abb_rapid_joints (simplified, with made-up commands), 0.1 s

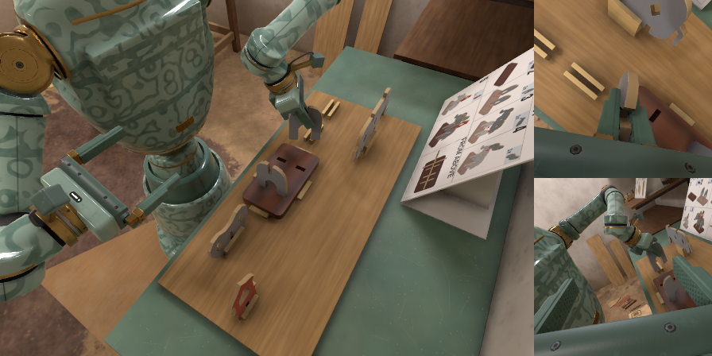R joints 35 38 7 109 -87 109 -65, 412 -213 318, -9 99 -7, 96 7 -26, 110. L joints 110 32 -109 126 -150 114 95, 447 166 132, 38 29 -88, 61 -79 0, 9. Torso joints 290. Camera 771 -308 681, -42 41 -81, 75 66 -5
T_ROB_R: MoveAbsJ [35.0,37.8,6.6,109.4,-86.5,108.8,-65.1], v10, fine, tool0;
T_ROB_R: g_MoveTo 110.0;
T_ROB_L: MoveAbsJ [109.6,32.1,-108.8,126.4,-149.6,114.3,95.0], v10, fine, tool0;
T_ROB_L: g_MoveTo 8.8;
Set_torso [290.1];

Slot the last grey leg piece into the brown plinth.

T_ROB_R: MoveAbsJ [35.0,37.8,6.6,109.5,-86.5,108.8,-65.0], v10, fine, tool0;
T_ROB_L: MoveAbsJ [109.3,29.8,-108.3,126.0,-149.6,109.9,91.0], v200, fine, tool0;
T_ROB_L: g_MoveTo 0.0;
